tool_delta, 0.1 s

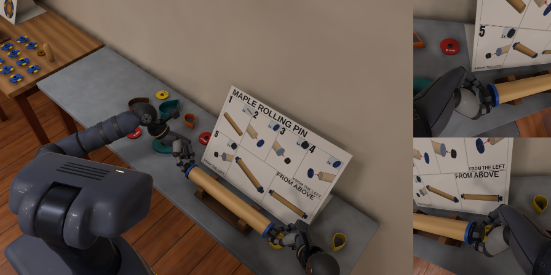R 204 937 430, -64 68 35, 66 25 71, 18, tips 14 22 124, 15 68 125, 6 44 68, -10 40 60, -21 40 54. L -61 935 670, 28 62 -73, -58 -50 -64, 19, tips 16 -23 124, 14 -68 126, 6 -44 69, -10 -40 61, -21 -40 55. Base. Camera 1795, 0 76 65, 100 0 0

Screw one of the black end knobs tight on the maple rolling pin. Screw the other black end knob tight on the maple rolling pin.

R500502499528499527485t504530491i504475491m500500497r500501497l500501498 L499502501526500526485t501472491i504528489m500500498r500500498l500500499 B500500500
